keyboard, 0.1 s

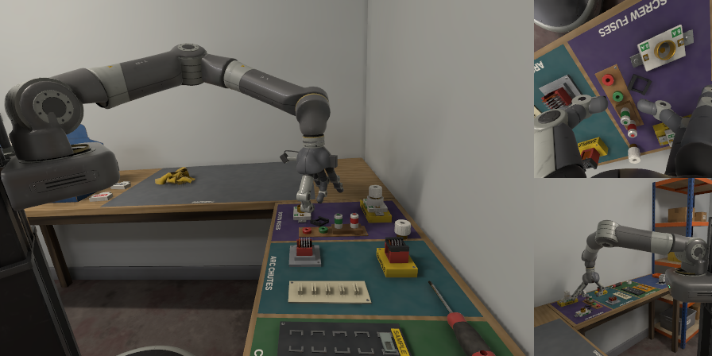R 112 339 770, -1 100 -1, 54 1 84, 45, tips 0 -36 159, 30 125 157, 0 33 160, -30 125 157. Base. Camera 414, -3 30 95, 100 8 0

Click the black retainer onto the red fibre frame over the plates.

> d4 f2 w8 e4 x1
